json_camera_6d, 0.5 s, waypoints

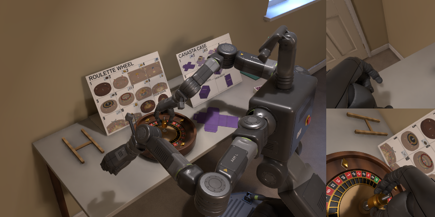R 7 63 1476, 0 80 60, -97 -14 18, 22, tips 15 29 124, 23 65 126, 7 65 125, -10 43 56, -22 42 51. L -188 213 1213, -22 52 83, 85 -32 42, 29, tips 15 -16 124, 15 -78 125, 6 -43 74, -10 -40 66, -22 -39 59. Base. Camera 1824, 1 -80 -60
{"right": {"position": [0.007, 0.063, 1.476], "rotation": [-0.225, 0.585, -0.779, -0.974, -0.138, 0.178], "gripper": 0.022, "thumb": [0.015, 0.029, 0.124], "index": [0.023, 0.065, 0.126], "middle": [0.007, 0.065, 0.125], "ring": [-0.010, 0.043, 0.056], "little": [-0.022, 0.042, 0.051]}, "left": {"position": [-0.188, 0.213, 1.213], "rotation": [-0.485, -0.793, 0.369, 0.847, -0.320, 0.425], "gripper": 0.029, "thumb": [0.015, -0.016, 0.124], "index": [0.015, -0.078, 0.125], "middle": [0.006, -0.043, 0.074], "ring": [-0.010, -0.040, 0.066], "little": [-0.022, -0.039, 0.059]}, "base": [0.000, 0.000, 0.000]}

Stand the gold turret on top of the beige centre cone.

{"right": {"position": [0.009, 0.073, 1.483], "rotation": [-0.221, 0.566, -0.794, -0.975, -0.148, 0.166], "gripper": 0.007, "thumb": [0.016, 0.041, 0.121], "index": [0.023, 0.059, 0.123], "middle": [0.006, 0.061, 0.123], "ring": [-0.010, 0.044, 0.056], "little": [-0.021, 0.041, 0.052]}, "left": {"position": [-0.188, 0.213, 1.213], "rotation": [-0.476, -0.797, 0.372, 0.852, -0.313, 0.420], "gripper": 0.030, "thumb": [0.015, -0.016, 0.124], "index": [0.015, -0.078, 0.125], "middle": [0.006, -0.043, 0.073], "ring": [-0.010, -0.040, 0.065], "little": [-0.021, -0.039, 0.059]}, "base": [0.000, 0.000, 0.000]}
